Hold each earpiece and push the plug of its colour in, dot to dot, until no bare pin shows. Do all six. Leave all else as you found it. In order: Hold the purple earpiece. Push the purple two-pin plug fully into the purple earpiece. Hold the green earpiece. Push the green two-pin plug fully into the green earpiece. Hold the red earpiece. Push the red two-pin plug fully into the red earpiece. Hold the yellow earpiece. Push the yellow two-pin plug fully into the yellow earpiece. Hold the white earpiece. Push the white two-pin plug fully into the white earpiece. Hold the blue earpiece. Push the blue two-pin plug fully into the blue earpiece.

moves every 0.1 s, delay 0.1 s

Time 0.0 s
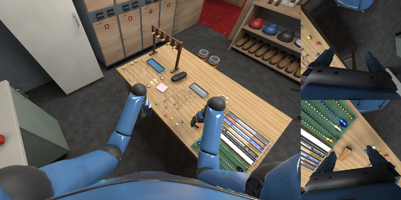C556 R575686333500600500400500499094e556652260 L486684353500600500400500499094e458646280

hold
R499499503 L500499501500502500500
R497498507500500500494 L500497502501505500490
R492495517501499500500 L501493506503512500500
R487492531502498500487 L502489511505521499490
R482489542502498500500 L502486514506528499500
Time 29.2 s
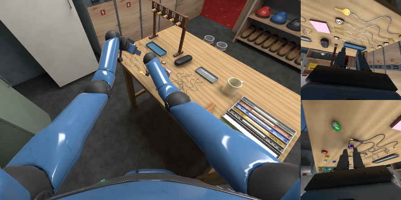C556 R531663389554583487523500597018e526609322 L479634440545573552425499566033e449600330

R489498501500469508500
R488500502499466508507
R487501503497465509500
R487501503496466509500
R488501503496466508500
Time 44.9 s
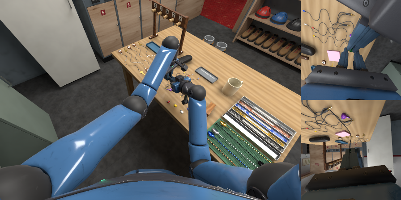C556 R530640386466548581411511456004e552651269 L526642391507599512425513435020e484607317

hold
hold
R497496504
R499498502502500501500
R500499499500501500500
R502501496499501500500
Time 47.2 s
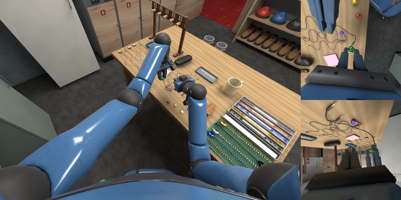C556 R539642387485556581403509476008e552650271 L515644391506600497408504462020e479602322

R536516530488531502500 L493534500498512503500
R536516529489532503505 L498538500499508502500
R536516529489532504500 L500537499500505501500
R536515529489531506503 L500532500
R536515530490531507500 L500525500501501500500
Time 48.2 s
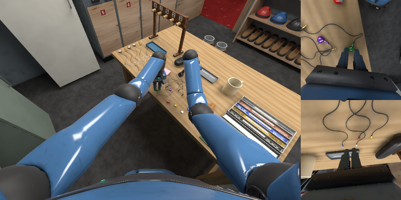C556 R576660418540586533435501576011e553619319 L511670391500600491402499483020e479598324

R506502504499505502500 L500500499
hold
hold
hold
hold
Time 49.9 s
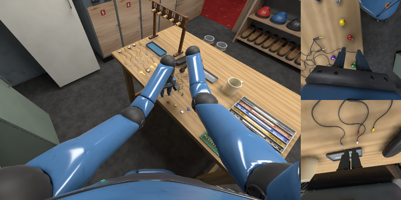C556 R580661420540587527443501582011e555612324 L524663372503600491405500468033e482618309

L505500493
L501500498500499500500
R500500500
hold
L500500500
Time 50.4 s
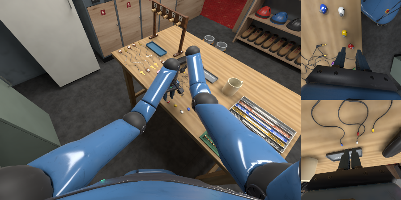C556 R580661420540587527443501582011e555612324 L527663367503600491407500464033e483621306

L500502501
L500504501
L500508500500501500500
L500513500
L500514500
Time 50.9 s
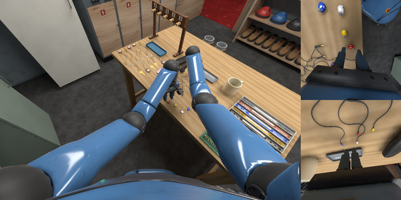C556 R580661420540587527443501582011e555612324 L527666368503600491406500465033e483621306

L500511500
L500507500
L500503500
hold
L500500499
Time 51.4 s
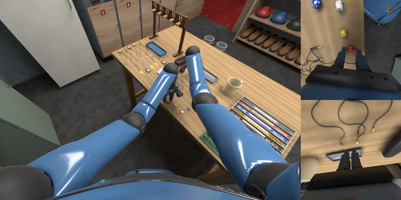C556 R580661420540587527443501582011e555612324 L527670368503600491406500465033e482621306

hold
hold
L500500500500500500467
hold
hold
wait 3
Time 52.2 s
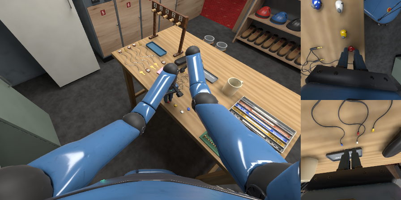C556 R580661420540587527443501582011e555612324 L527670368503600491406500465020e482621306

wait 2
L500498500
L499494501
L495488505502502499500
L489484512505505499500
R497499500501501499500 L480484524509509498500
R492498501502503497500 L472486535512513497500
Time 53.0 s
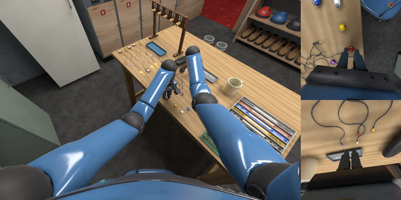C556 R580661420540587527443500582011e555612324 L523665372504600496404503471020e481621307

R484496503505506493500 L465488541515515496500
R478495504507508489500 L463489544516516495500
R479496503506507490500 L465490542514514494500
R486496502504505493500 L470491536512512494500
R494497501 L480493524509508496500
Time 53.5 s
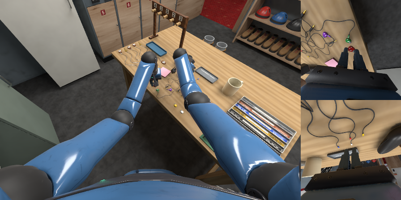C556 R571659422555578530452500588011e547611325 L505659394516597519401516500020e470623310

L490496513505504498500
R501500500500500500500 L497498505502502499500
hold
hold
hold
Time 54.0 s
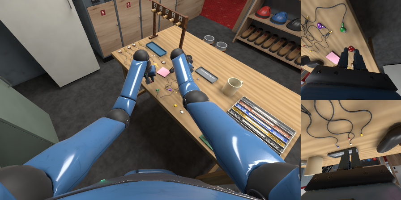C556 R570659422557577530454500589011e545610325 L501658400521595524402519507020e465623312

hold
R500502499501500498500
R500506499502499496500
R500513499504499492500
R500518499506498489500
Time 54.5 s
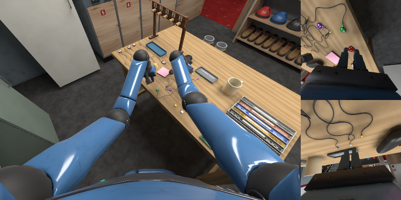C556 R570661422560573532453500588011e544611325 L501658400520595524402519507020e465623312

R499518499506498490500
R499515500504498493500
R500508500
R500503500501500499500
hold
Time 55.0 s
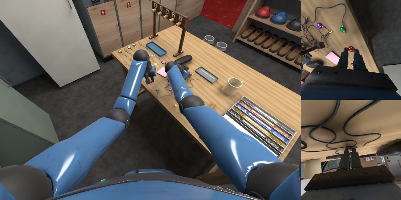C556 R570668422568562538451500587010e542614322 L501658400521595524402519507020e466623312

hold
hold
R500501500500500500489
hold
hold
hold
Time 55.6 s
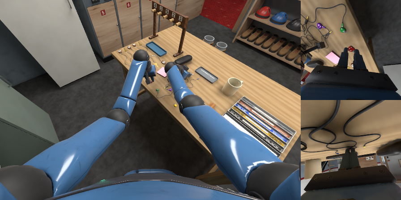C556 R570668422569562539451500587004e542613323 L501658400521595524402519507020e466623312

hold
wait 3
R501499500 L500496502
R500495499 L501491506501499500500
R497488498500498499500 L502480512501498500500
R492482495501495498500 L503470516502497500500
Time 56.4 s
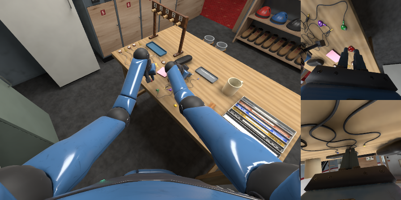C556 R570667422568562539450500587004e542614322 L501655401520595525402519506020e466622313

R485481489503490496500 L503466518502497500500
R479482485505486494500 L503467519502497500500
R473482481506483492500 L504466519502497501500
R466481478508478491500 L506467519502496501500
R462480475510475491500 L512474517503495501500
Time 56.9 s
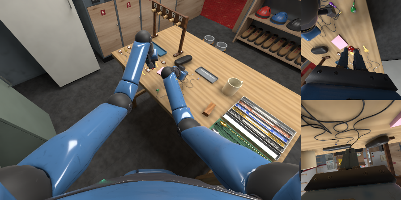C556 R558657415561552560430500572004e541632305 L503637412518594529402519501020e469609322

R460479472511474491500 L522489511504493502500
R458479472513473492500 L530504504504492504500
R458479473514472494500 L533515499504492504500
R461479475513473496500 L530517497504493503500
R466480482511477497500 L520513498502496502500
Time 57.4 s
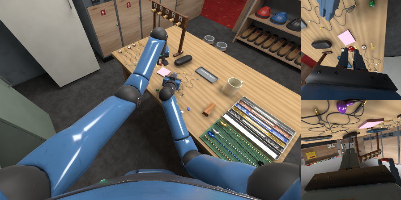C556 R536646400528528592404500529004e544649276 L517636416509593537402514489020e478600324

R474482492509483498500 L510506499501498501500
R485485504506490499500
R494490510503495500500 L500501500
R498494509
R500497505
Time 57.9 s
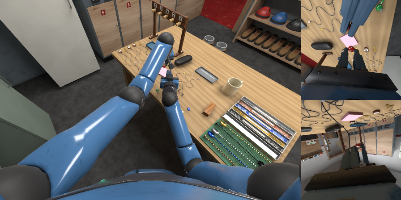C556 R527638399508517598400500508004e547651268 L521639415506592539402512486020e482599322

R500498502
hold
hold
hold
R500500500
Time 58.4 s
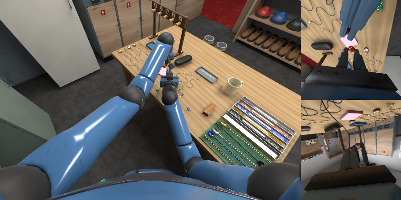C556 R527637400507517598400500508004e546650270 L521639415506592539402512486020e482599322

hold
hold
R498500502
R496502505500500499500
R492504510
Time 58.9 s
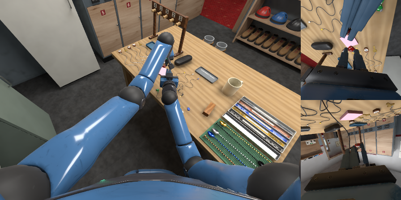C556 R526638401507517598400500508004e546650270 L521639415506592539402512486020e482599322

R489506514
R489504514500499499500
R493503511
R496500507
R499499503
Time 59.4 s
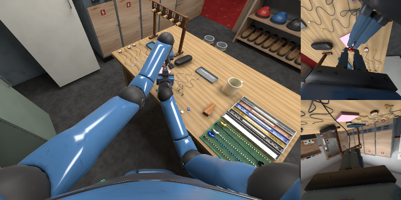C556 R522640407507517598400502507004e544648276 L521639415506592539402512486020e482599322

R500498502
hold
R501499501
R501499501
hold
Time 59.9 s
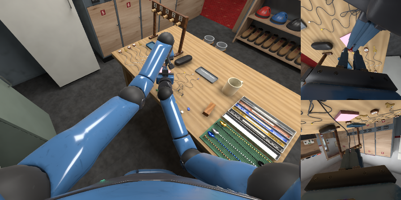C556 R522639408507517598400502507004e543648277 L521639415506592539402512486020e482599322

hold
R499499500
R499499501
hold
R500500501
hold
R501500500
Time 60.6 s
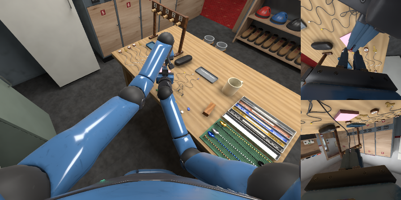C556 R522639409507517598400502507004e543648278 L521639415506592539402512486020e482599322

R501499501
hold
R500499501
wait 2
R500497502
R500496503501500500500
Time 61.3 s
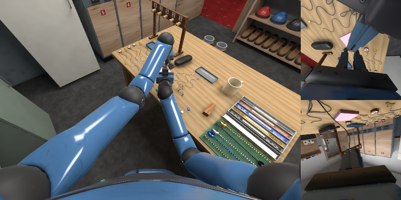C556 R522639409507517598400502507004e543648278 L521639415506592539402513486020e482599322

R500493505503500500500
R500491507504500500500
R500490508504500500500
R500489509505499500500
R500489508
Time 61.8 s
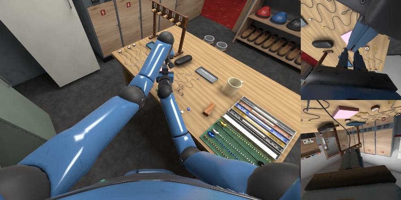C556 R522638410507515599400502507004e543647279 L521638417506591541402513486020e482599322

R500490507504500500500
hold
hold
R500492505
R500494504502500500500
R500496502501500500500
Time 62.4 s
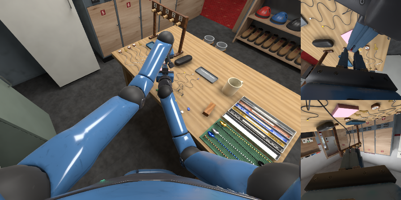C556 R522637411507514599400502506004e543647279 L521637417507591541402514486020e482599322

R500499500500500500500
R500501498499500500500
R500502497499500500500
R500502497499500500500
R500502497
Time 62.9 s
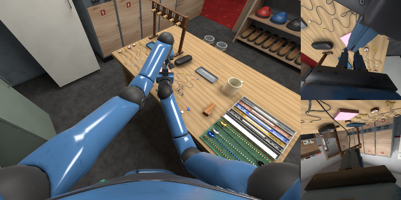C556 R522639409507517598400502506004e543648278 L521639415506592539402513486020e482599322

R500502498
R500501499
hold
hold
R500499500499501500510
R500499500500501500505
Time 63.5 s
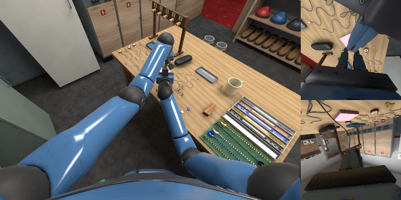C556 R522639409507517598400502507004e543648277 L521639415506592538402512486020e482599322

R500499500
R499499499500499500500
R500499498 L501499500
R501499496 L501498502
R505501492498501500500 L500498503
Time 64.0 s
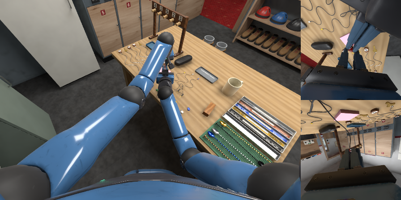C556 R522639409507517598400502507008e543648277 L521639415506592539402512486020e482599322

R512503491495502501500 L500497504
R526507495491503503500
R540512500487504503504
R549515504483506504500 L501503495499499500500
R552515506482506505506 L502506488496499501500
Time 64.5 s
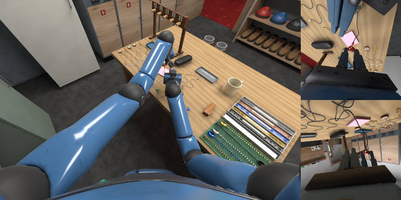C556 R536643406511533594401499512009e546648277 L521638417506592539402512486020e483596323

R553515507481506506500 L503513476492499501500
R553516507481506506500 L504519464489498500500
R553516507482506506500 L505523457487498500500
R553516506482505506504 L506524453486497500500
R549514506483505506500 L506525452486497500500
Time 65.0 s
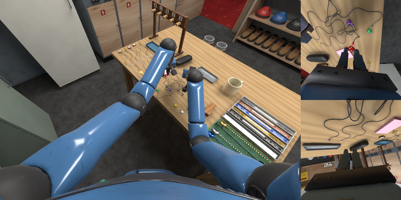C556 R565652410515564575403495524018e553643290 L523647400505597522402509481020e483605318

R542512505486504506500 L506525452485497500500
R529508503490503505500 L506525453485496500500
R516504501494502502500 L506526455486496500500
R506501500 L504526465489496501500
L502524476492496501500
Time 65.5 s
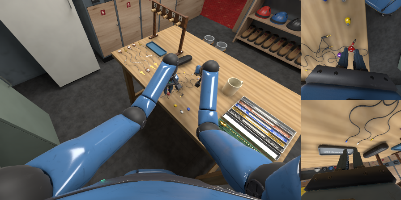C556 R582657412513579560405492531018e562635302 L526662375504600497404503473020e483616310

L501521487495497501500
R500500500 L501516495
L501509499
L500504500500500500513
hold
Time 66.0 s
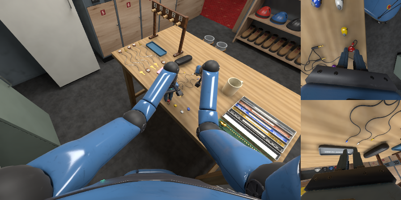C556 R582657412513579560405492531018e562635302 L527670370503600491405500469020e483619308

hold
R500500500500500501500
hold
hold
hold
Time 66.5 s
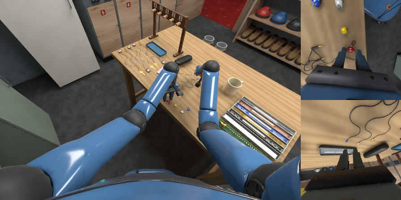C556 R582657412513579560405492531018e562635302 L527670370503600491405500469033e483619308

hold
L500499500
L500496500
L502490499500503500500
L504486498500508500500
L507488495500516500500
L510491492500523500500
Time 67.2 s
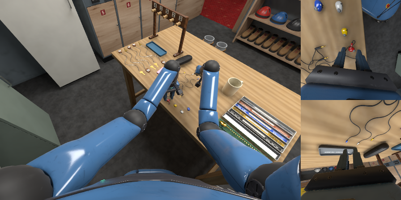C556 R582657412513579560405492531018e562635302 L528667369502600491403500475033e484618308

L512494491500529500500
L514497490500532500500
L514498489500533500500
L514498489500532500500
L513498491500530500500
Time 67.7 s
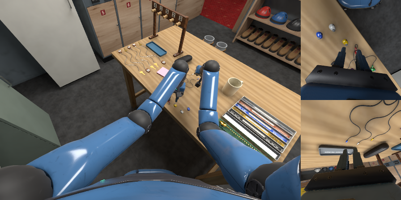C556 R582657412513579560405492531018e562635302 L534664364497600491404500528033e489616306

L511498492500526500500
L507498495500518500500
L504499497500510500500
L502499498500504500500
hold
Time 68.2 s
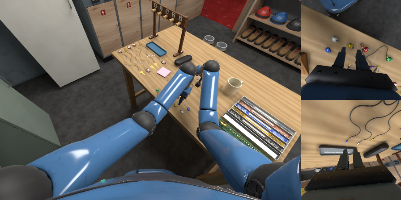C556 R582657412513579560405492531018e562635302 L539663361494600493423500564033e492616304

hold
hold
L500502500
L500504500
L500509500
L499513500500499500500
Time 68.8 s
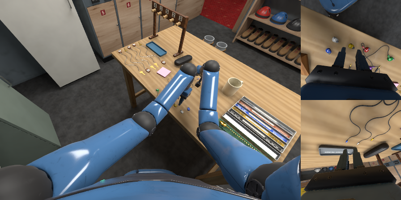C556 R582657412513579560405492531018e562635302 L539664361494600493424500565033e493616304

L499514500
L500511500
L500507499
L500503500
L500501500
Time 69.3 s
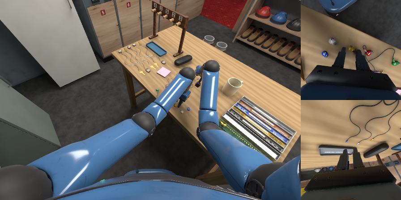C556 R582657412513579560405492531018e562635302 L539670361494600493423500564033e492616304

hold
hold
L500500500500500500467
hold
hold
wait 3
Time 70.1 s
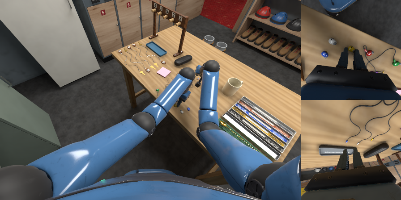C556 R582657412513579560405492531018e562635302 L539670361494600493423500564020e492616304

hold
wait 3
R501500501500503500500 L500497499
R502500503500507499500 L499494500
R503499507500515499500 L494487500503500497500
R504499511501523500500 L488481501507500493500
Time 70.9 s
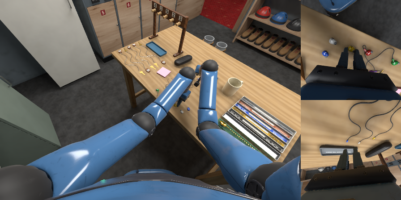C556 R582658413518579559408492538018e561635303 L539669361494600493423500564020e492616304

R502499513501525499500 L480481503511501490500
R497499514500523499500 L474481506513503487500
R487500517499518498500 L471480514514507485500
R473501520499513496500 L470478527513512486500
R464501522499508496500 L471477538511516487500
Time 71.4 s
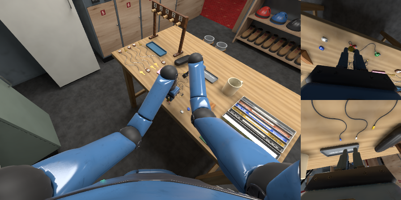C556 R580658422541578547430494571018e555625314 L527658366518597515429502570020e478632296

R461502522498504496500 L473476544508519487500
R467502518498502497500 L476476545506519488500
R479501511499501498500 L478478542505518489500
R491500504 L483483531504514491500
L490489518503508495500
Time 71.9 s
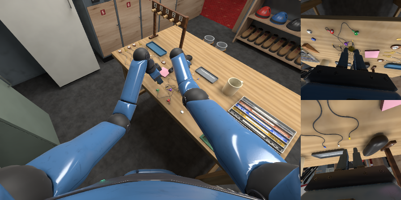C556 R564659430549577542435500576018e545608326 L513645389544588516457505590020e466627308

R500499500 L496494508502503498500
L499497503501501499500
hold
hold
R500503499501500498500
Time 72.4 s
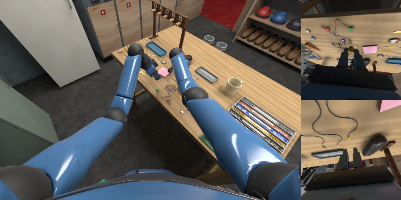C556 R563659431549577542435500576018e544607327 L511643392548586516462505592020e463624312

R500506499503500496500
R500513499506500493500 L500500499
R499518499508500491500
R498518498507500492500
R499514499506500494500
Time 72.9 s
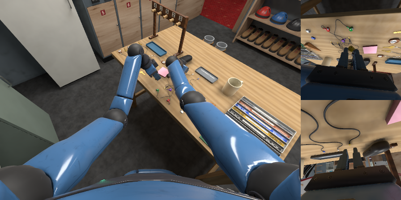C556 R563665431557567548435500576018e542610325 L511643392548586516462505592020e463624312

R500509500
R500503500
R500501499
hold
hold
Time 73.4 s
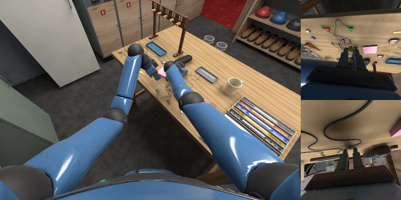C556 R563668431559562551435500576017e541610324 L511643392548586516462505592020e463624312

R500501499500500500483
hold
hold
hold
hold
R500501501
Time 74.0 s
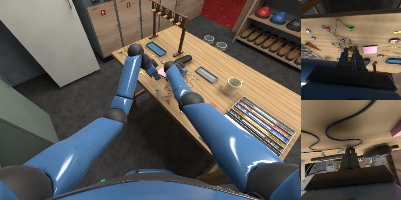C556 R563668430560562551435500576004e541611325 L511643392548586516462504592020e463624312

R500501501
hold
hold
R500499500 L499498504499497500500
R500496500 L498496510499494499500
